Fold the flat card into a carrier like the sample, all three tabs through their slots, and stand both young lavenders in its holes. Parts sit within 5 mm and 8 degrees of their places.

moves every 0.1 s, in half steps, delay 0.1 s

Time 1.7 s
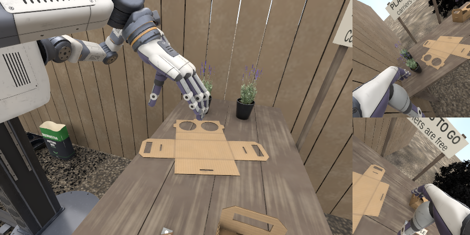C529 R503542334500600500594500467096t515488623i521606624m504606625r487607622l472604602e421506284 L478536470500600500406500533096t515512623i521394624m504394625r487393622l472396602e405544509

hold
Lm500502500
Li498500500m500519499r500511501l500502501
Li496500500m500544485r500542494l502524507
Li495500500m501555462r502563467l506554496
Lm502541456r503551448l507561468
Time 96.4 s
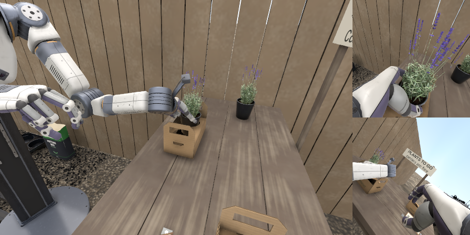C529 R443553326554584502584446503046t515517624i524578625m506577625r490540566l478539560e340534263 L518584402567570525534500406078t514498624i523403627m507408626r490457556l478458551e421571399

hold
hold
L500500500t501491501m500506500
Lt500499500i499500500m500501500
Lt500502500i500498500m500498500
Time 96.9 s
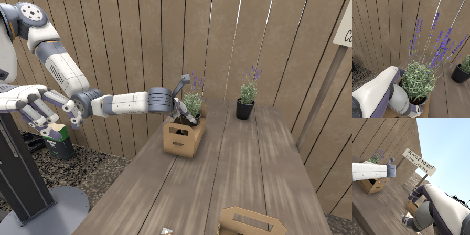C529 R443553326554584502584446503046t515517624i524578625m506577625r490540566l478539560e340534263 L517585402567570525534500406079t514498624i523403627m506407626r490457556l478458551e421571399

hold
hold
L498498499i500501500
L496498499i500504501
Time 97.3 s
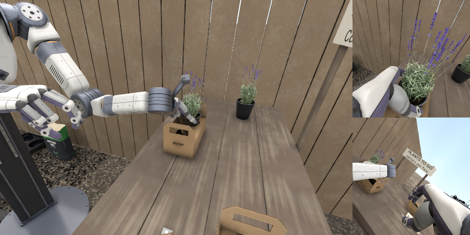C529 R443553326554584502584446503046t515517624i524578625m506577625r490540566l478539560e340534263 L517585402567570525534500406082t514500624i523401626m506405626r490457556l478458551e421571399

L494496498i500506501
L491494496i500507500
L485488494
L476482495i500503500
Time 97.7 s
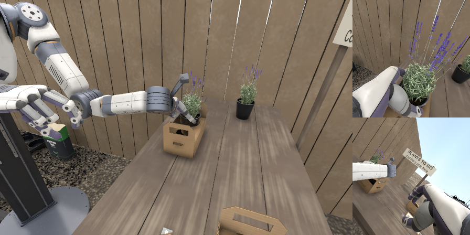C529 R443553326554584502584446503046t515517624i524578625m506577625r490540566l478539560e340534263 L516583401567570524534500406080t514501624i523408627m506405626r490457556l478458551e420571399

L465474497i500503500
L450464502t500498500
L431450505t500502500i500499500m500498500r500501502l500501501e469524513
L417442508t501503500i501495499r500502504l501502503e466526516
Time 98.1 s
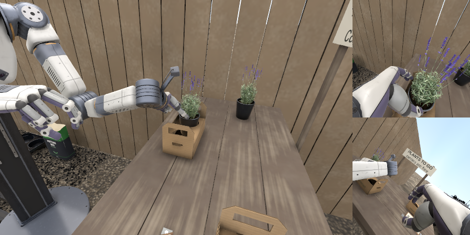C529 R443553326554584502584446503046t515517624i524578625m506577625r490540566l478539560e340534263 L508577401567570524534500406077t514500624i523411627m506405626r490457556l478458551e416574399

L407442512i501494499m500498500r500503504l500502505e459526512
L405452516r500501505l500500504e448526496
L410466520i500497499l500501503e438524488
L424480519r500500503l500500502e441520487
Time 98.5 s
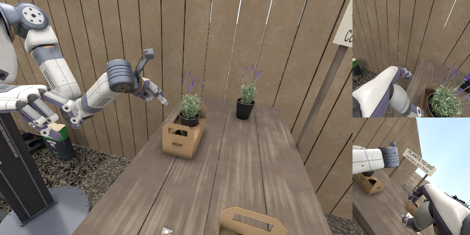C529 R443553326554584502584446503046t515517624i524578625m506577625r490540566l478539560e340534263 L488566404567570524534500406085t515503624i524405626m506403626r490460561l478460556e407580401

L449488514r500500502e460512493
L475494509i500499500r500500502l501500502
L492500503r500500502
Lr500500502
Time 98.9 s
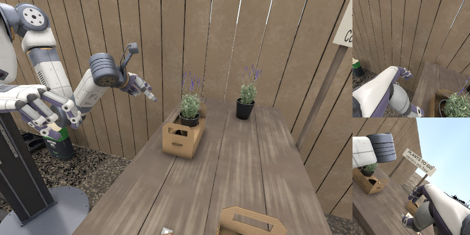C529 R443553326554584502584446503046t515517624i524578625m506577625r490540566l478539560e340534263 L479564407567570524534500406086t515503624i524403625m506403626r490460564l479461558e398583399

Ll500500501
hold
hold
B503500500
B514504500
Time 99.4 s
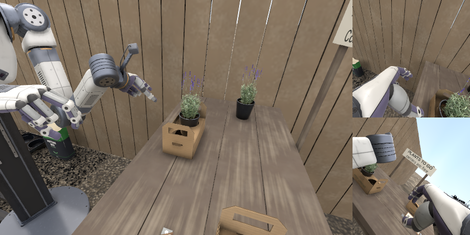C529 R443553326554584502584446503046t515517624i524578625m506577625r490540566l478539560e340534263 L479564406567570525534500406086t515503624i524403625m506403626r490460566l479461559e398583399

L501500498 B527509500
B536512500
B533511501
B521506501
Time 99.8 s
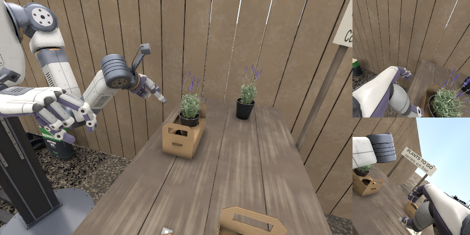C529 R458553321554584502584446503046t515517624i524578625m506577625r490540566l478539560e354534258 L493565402567570525534501406086t515503624i524403625m506403626r490460566l479461559e412583395

hold
L485490505499500497500
hold
hold
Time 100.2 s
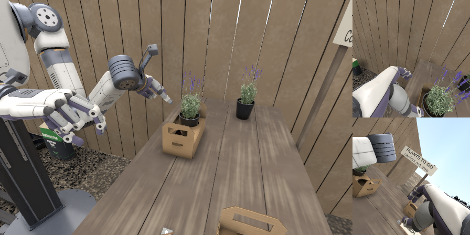C529 R457552321555584502584445504046t515517624i524578625m506577625r490540566l478539560e356534257 L493563401567570525534500406086t515503624i524403625m506403626r490460566l479461559e413583394

hold
L503502497
hold
hold
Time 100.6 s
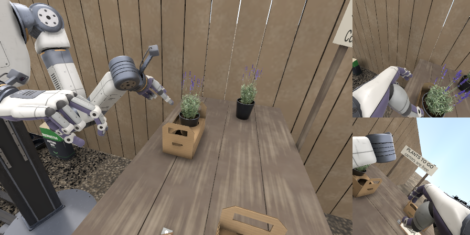C529 R458553321554584502584446503046t515517624i524578625m506577625r490540566l478539560e355534257 L494564401567570525534500406086t515503624i524403625m506403626r490460566l479461559e413583394

hold
hold
L509500538500516500500t500506500i500495500m500494500e499514545
L515496577500532500500t500509499i500492499m500490500e492524581
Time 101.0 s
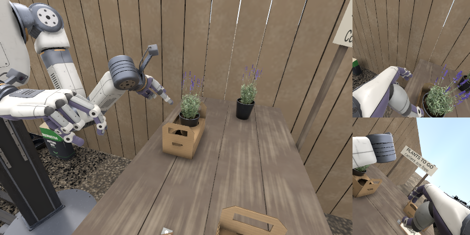C529 R458553321554584502584446503046t515517624i524578625m506577625r490540566l478539560e355534257 L494564401567570524533500406086t515504624i524402625m506403626r490460566l479461559e413583394

L518494600500538500500i500493499e483524597
L520494596500538500500e487516604
L530496592500540500500e491510608
L543498586500538500500e496502597
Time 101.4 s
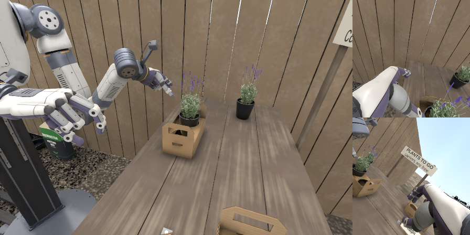C529 R458552321554584502584446504046t515517624i524578625m506577625r490540566l478539560e355534257 L498563421571570505507500400096t515512623i524394624m507394626r490460566l479461559e411587413

L566502573500534500500e509494568
L588506561500530500500e527488541
L602512547500524500500e543482528
L607514538500520500500e553478530
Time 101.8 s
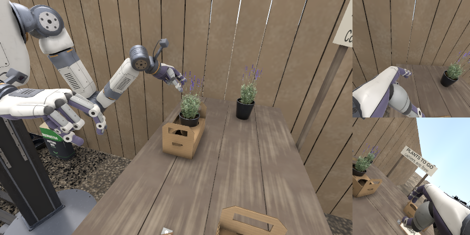C529 R458552321554584502584446504046t515517624i524578625m506577625r490540566l478539560e355534257 L513564434570570487482500402096t515512623i524394624m507393626r490460566l479461559e413586428

L607516534500518500500e555474530
L609514535500518500500e557468529
L611514535500520500500e562464529
L612516534500520500500e562460529
